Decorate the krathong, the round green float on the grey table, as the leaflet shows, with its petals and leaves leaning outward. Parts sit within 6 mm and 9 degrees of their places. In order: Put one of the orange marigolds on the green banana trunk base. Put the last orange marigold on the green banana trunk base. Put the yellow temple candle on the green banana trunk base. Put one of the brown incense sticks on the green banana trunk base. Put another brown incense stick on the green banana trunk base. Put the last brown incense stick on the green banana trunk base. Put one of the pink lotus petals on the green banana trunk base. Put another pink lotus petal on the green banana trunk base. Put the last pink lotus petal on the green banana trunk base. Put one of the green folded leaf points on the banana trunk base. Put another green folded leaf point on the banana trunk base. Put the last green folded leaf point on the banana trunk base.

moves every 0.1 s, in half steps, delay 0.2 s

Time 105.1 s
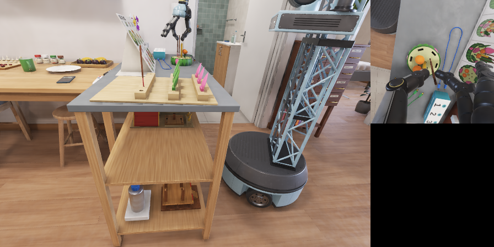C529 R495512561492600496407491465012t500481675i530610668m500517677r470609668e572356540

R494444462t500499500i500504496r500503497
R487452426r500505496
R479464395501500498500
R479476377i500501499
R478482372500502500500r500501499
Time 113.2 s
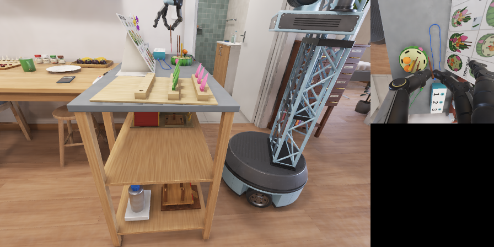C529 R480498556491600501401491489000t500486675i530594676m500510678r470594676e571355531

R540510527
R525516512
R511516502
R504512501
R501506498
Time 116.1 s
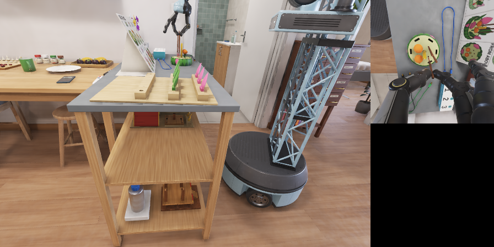C529 R493506572488599501401488490000t500486675i530594676m500510678r470594676e574354539

R500518500
R500520500
R500518500
R500514500
R500508500
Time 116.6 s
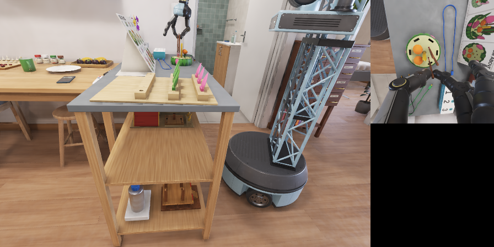C529 R493511572488599501401488490000t500486675i530594676m500510678r470594676e572356540

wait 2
R500500500
hold
Rt500508497m500486494
Rt500503499m500495498
Rt500499500m500501500
hold
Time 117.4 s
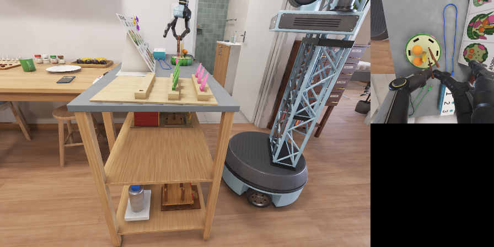C529 R493512572488599501401488490000t500486675i530594676m500510678r470594676e571357540

Rt500499500
Rt500499500m500500499
Rt500497500m500502500
Rt500494500i500510495m500507500r500510495
Ri500519489m500506500r500519489
Rt500497500i500520489m500504500r500520489
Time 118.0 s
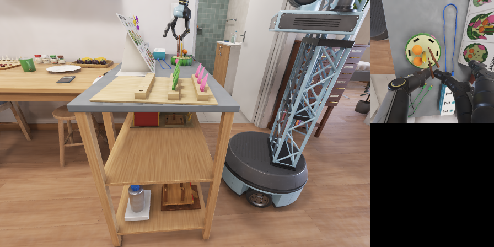C529 R493512572488599501401488490005t500484676i530594676m500512678r470594676e571357540

R502498501t500501500i500519487m500501500r500519487
R502488501t500501500i500513491r500512491
R501474498i500509493r500509493
R501460496
R503452488t500498500i500502498m500501500r500503498e523476477
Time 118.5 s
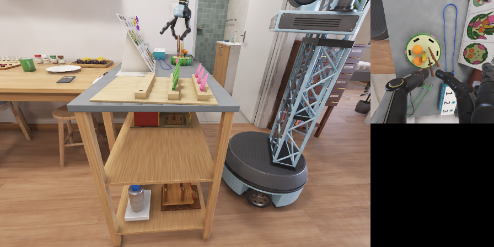C529 R493512572488599501401488490015t500480676i530617663m500518678r470617663e571357540

R508456462498504499500t500495500m500505500
R517468432498512499500t500492500i500502498m500508500
R523482405499524497500t500489500i500504496m500511500r500501499
R527494388498536496500t500488500m500512500
R527502381495546497500t500487500i500504496m500512500
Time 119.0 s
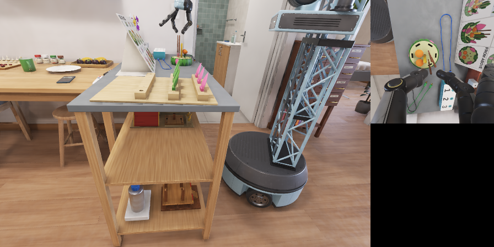C529 R495502565488599501401488494022t500477676i530622660m500521678r470623658e577350533

R529508382493550496500t500488500i500504496m500511500
R530512380492552497500r500502498
R529516378494552498500
R530518376494554498500
R529518378494554498500
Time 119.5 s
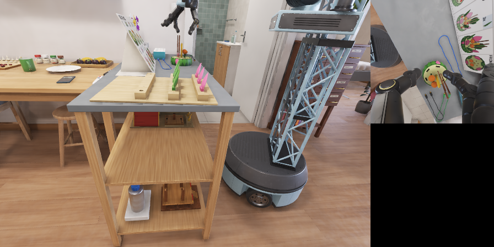C529 R501502535490600501406491534054t500460676i530622659m500538678r470623658e581346513

R529522378493554500500
R529524378493554500500
R531524379492552502500
R530526380492552502500
R529526385493550503500
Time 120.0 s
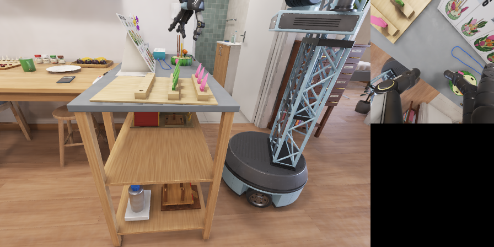C529 R508507503491600500433494574057t500459676i530622659m500539678r470623659e583347493

R527528388493550503500
R527528388495548504500
R528530391495548504500
R526532390495542504500
R523532405498530503500
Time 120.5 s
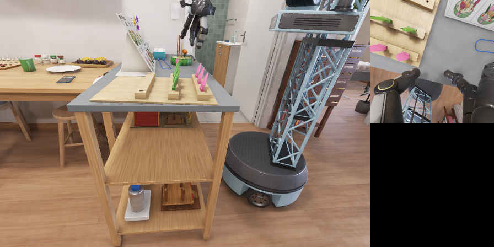C529 R515514474489599499473498596057t500459676i530622659m500539678r470623659e587350472

R517528425498518503500
R511522447
R505520467499504502500
R502516482
R500512493
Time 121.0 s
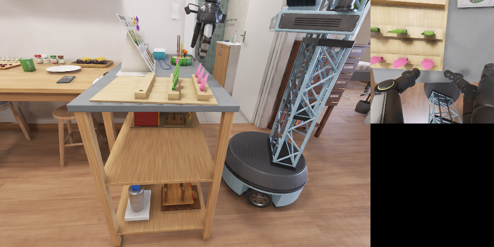C529 R519522451486599500497499600057t500458676i530622659m500539678r470623659e592357454

R500508500
hold
hold
hold
hold
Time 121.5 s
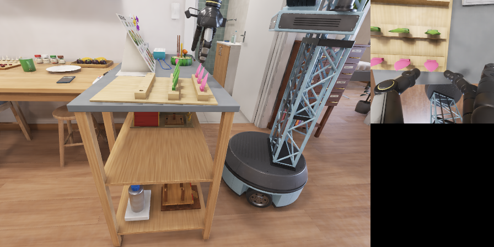C529 R519525449486599500498499600057t500458676i530622659m500539678r470623659e591359452

R497512501498498499500
R496526499
R493540500
R493546500
R494548498
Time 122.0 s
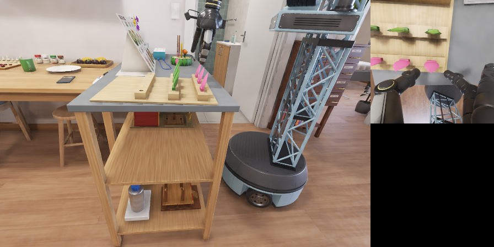C529 R519527449486599500497500600057t500458676i530622659m500539678r470623659e588360452

R493542500500500500500t500502500i500503497m500498500r500502498
R496530499t500505500m500494500
R497516501
R499506502t500505500m500494500
Rt500505500m500494500
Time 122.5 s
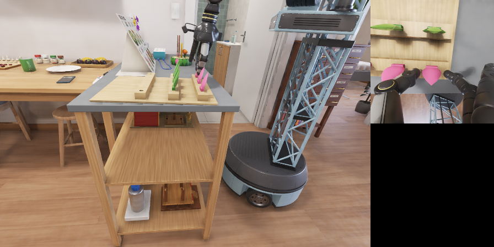C529 R517537449487599500497500600056t500459676i530622660m500538678r470622659e580367451

R500500500t500500499m500494500
Rt500503499i500503497m500495498
R500498500t500508498i500500499m500488496r500499500
R500490500t500513497i500496503m500483494r500495504
R500478500t500514497i500493505m500483495r500492506
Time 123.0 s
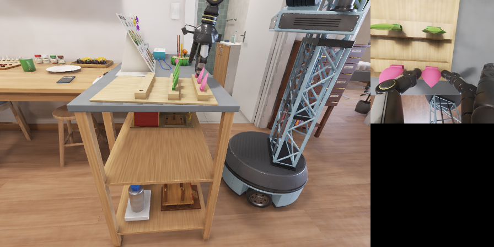C529 R517539449486599500497500600046t500462676i530621661m500532678r470622660e579368451

R500464500i500494504r500494505
R501452503i500496503r500496503
R499432512r500498501
R499418523i500501499
R496416555
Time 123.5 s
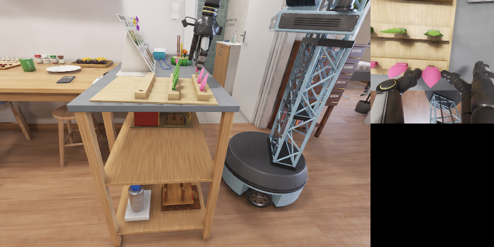C529 R517531449486599499497500600044t500463676i530607671m500531678r470610669e584364452

R496428589r500496503
R494444614501498498500r500494503e512458568
R495458622r500495503e503466572
R494472624500498500500r500499500e493472572
R493480628500498500500i500505497r500497501e487478573
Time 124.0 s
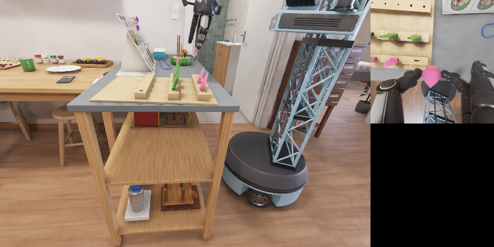C529 R516513468486599499496500600044t500463676i530603673m500531678r470604673e593351464

R495488629e483484573
R493490628503498499500r500495502
R495496626503498499500r500495502
R493500628
R495504626500498500500r500496502
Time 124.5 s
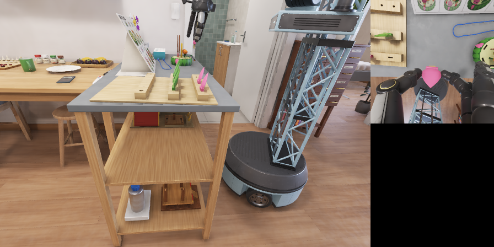C529 R516508501486599499494500600044t500463676i530607671m500531678r470599674e590345484

R496506625
R495510622500498500500e469510561
R495514622
R495520619502498501500
R496524620502498501500
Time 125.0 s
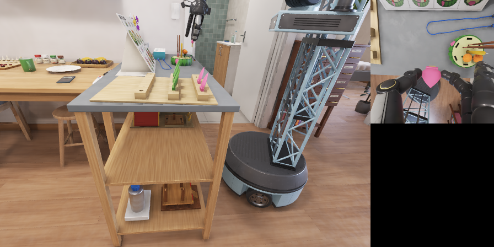C529 R515510532486599499492500600044t500463676i530608671m500531678r470594676e583346502

R496530618
R496536610500498500500
R496540592
R499542567
R500538536
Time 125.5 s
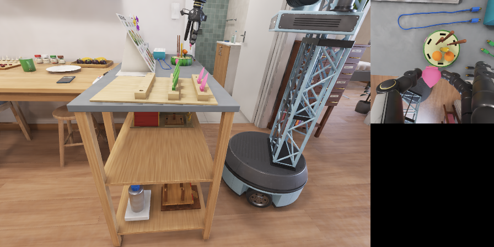C529 R514518562486599498490500599044t500463676i530608671m500531678r470594677e574352521

R500534514
R499526504
R500516500
hold
R501502498
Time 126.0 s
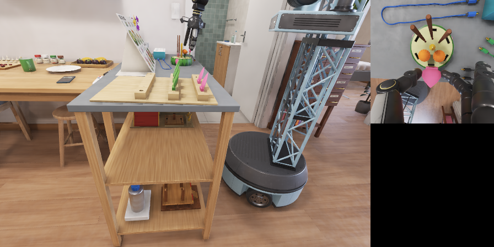C529 R514526569486599499490500599044t500463676i530608671m500531678r470594677e567358532

R500502500
hold
hold
hold
hold
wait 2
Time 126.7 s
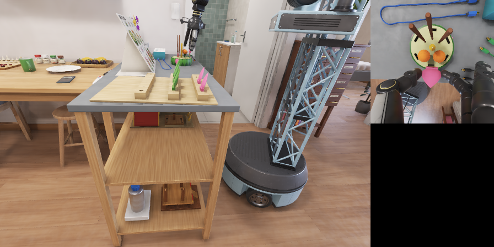C529 R514527569486599499490500600044t500463676i530608671m500531678r470594677e567359532

R501506498497498501500
R502510497493498500500
R503514499
R502514501
R501514498
R500514500
R501516503
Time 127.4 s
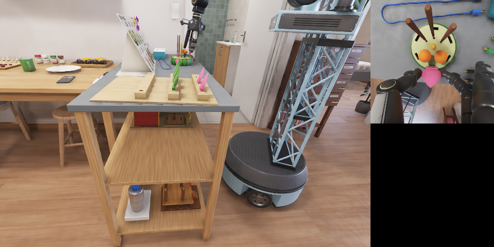C529 R514529569486599496489503599044t500463676i530608671m500531678r470594677e566360536

R500518500
R501518498
R500516500
R500510500
R500506500
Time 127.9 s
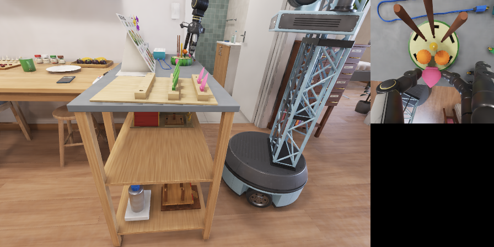C529 R514534568486599496489503599044t500463676i530608671m500531678r470594677e564363539

hold
R500502500
hold
R500500500
Rt500510498m500488497
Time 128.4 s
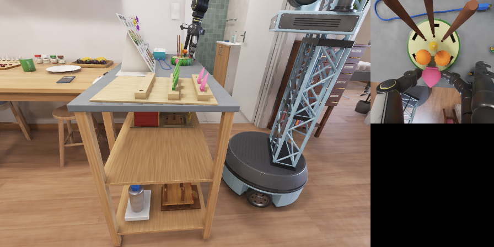C529 R514536568486599496489503599044t500463676i530608671m500531677r470594677e563364540

Rt500503499m500496499
Rt500499500m500501500
hold
Rt500499500
Rt500499500m500501500
Rt500497500m500502500
Rt500496500m500503500
hold
Rt500499500i500508495m500503500r500514493
R500498500t500501500i500511492r500519489
R503488499i500509494m500502500r500523486
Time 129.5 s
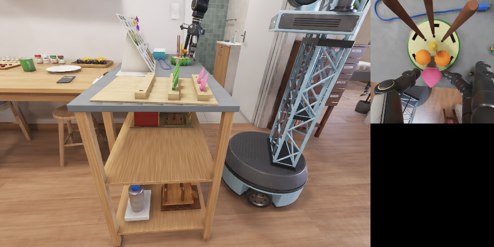C529 R514536568486599496489503599053t500459676i530608671m500535678r470594677e563364540

R506474502i500505496r500516489
R511450502i500506495r500512491
R514430500t500499500i500508493m500502500r500506495
R516418480r500504496
R518420455
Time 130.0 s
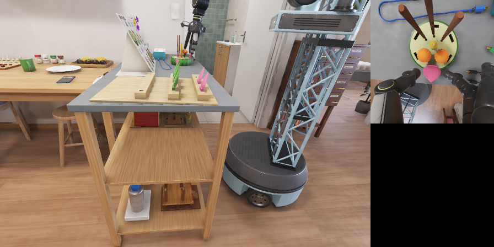C529 R515531569486599496489503599055t500460676i530618663m500538678r470620661e566360537

R517434417500500500500i500502498r500502498
R515452392501500503500
R513470376499502504500r500503497
R511480372499502504500r500504496
R509488371499502504500r500504496
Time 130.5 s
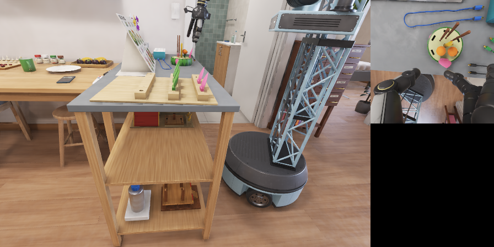C529 R519513554484599496489502599057t500459676i530624657m500539678r470621660e581347522

R508494370499502504500r500503497
R508498370498502506500
R507500372500502507500
R507504379501502506500r500503497
R506506384499502504500
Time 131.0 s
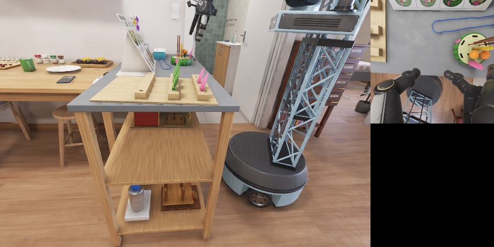C529 R521510521480598496492502600057t500459676i530625657m500539678r470620661e589342506

R504508390499502504500r500503497
R505506395498502506500r500503497
R506508394498500506500r500503497
R505510388499502504500r500503497e510510439
R504514382501502506500e511516430
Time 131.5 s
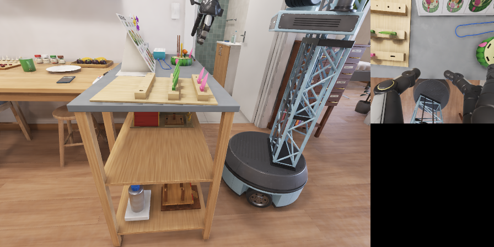C529 R522511492475597498494501600057t500459676i530625657m500539678r470618663e593342489

R504514380500502507500e515518424
R504516380500502507500e519524419
R503516381498502506500r500506495
R502520379498502506500e525532409
R505522378501502506500e530536405
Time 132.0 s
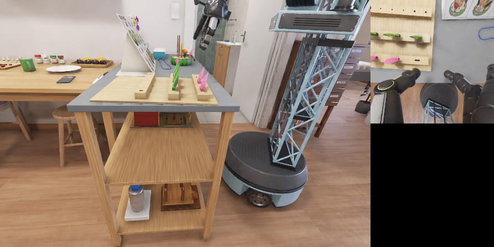C529 R522515462470595499496500600057t500459676i530625657m500539678r470615665e596347470

R503524384501500506500r500505496e532540406
R501522402499500504500r500505496e529538421
R501520423r500505496
R500518450r500504496
R499516466r500503497
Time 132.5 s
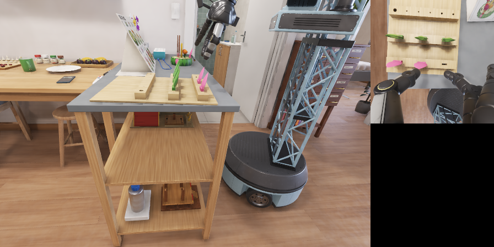C529 R522520433467594499497500600057t500459676i530625657m500539678r470620661e603356446

R498516482
R498512492
hold
R499502502
hold
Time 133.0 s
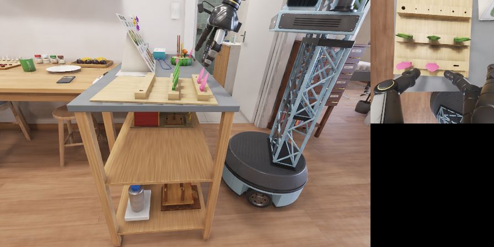C529 R521524425466594499497500600057t500459676i530625657m500539678r470624657e604361439

hold
hold
R497512501
R493526503
R489540502500502500500
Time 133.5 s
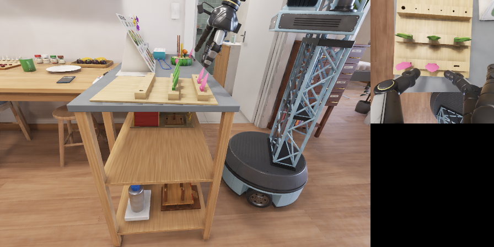C529 R521525425466594499497500600057t500459676i530625657m500539678r470624657e603361439

R489546502
R492548502
R492544502t500501500m500499500
R496532499t500505500m500495500
R497518501
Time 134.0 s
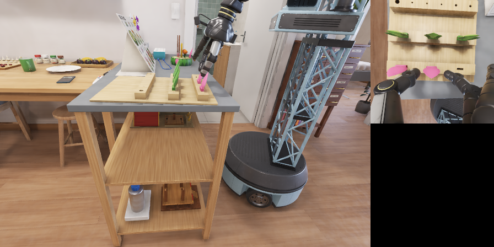C529 R519534425466594500498500600057t500459676i530625657m500539678r470624657e596368436

hold
Rt500505500m500496500
Rt500499500m500496500
Rt500499500m500496500
R500498500t500503499i500499501m500496499r500499501
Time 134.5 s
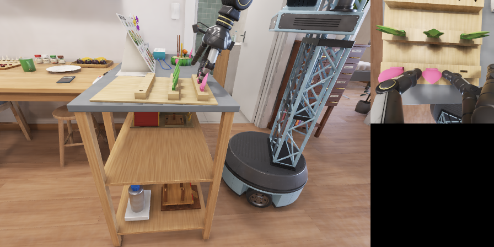C529 R518539425466594499498500600048t500463676i530625657m500534678r470624657e593371435

R500490500t500509498i500494505m500491497r500494505
R500478500t500514497i500493506m500485496r500493506
R500462500i500492506m500484496r500492506
R501452503i500492506r500492506
R507446512i500492506m500483496r500492506
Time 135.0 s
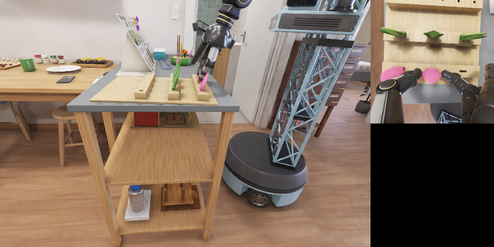C529 R518537425466594499498500600045t500464675i530620660m500532677r470620661e594370436

R512446525502498501500i500492505r500492505
R504444555502492501500i500492505r500492505
R490446580500488500500i500492505r500492505
R480458583498484499500i500492505r500492505
R478470569500480500500i500492505r500492505
